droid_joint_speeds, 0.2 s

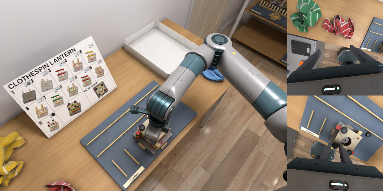R joints 86 48 -86 124 -92 92 79, 498 -215 120, 0 0 -100, -4 -100 0, 34. L joints 111 35 -98 81 -74 97 -134, 677 244 305, 0 0 -100, 0 -100 0, 128. Torso joints 735. Base. Camera 444 99 898, 18 -52 -83, -93 -37 3

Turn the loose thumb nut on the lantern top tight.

[-0.01, -0.01, 0.03, 0.00, 0.00, 0.02, -2.16, 0.73, 0.00, 0.00, 0.00, -0.01, 0.00, 0.00, 0.00, 0.00, -0.003, 0.000, 0.000, 0.00]
